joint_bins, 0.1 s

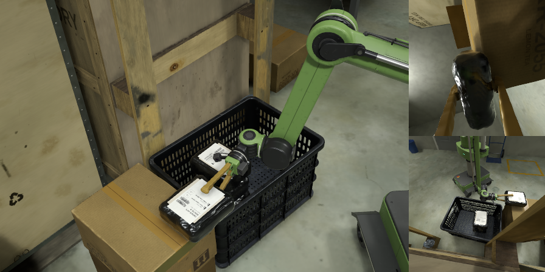R joints -67 78 165 81 77 2, 111 804 470, -80 59 -13, 11 -8 -99, 83. Torso joints 20. Camera -846 769 1614, 74 2 -68, -2 -100 -6

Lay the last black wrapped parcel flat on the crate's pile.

128 128 128 128 128 128 149 128
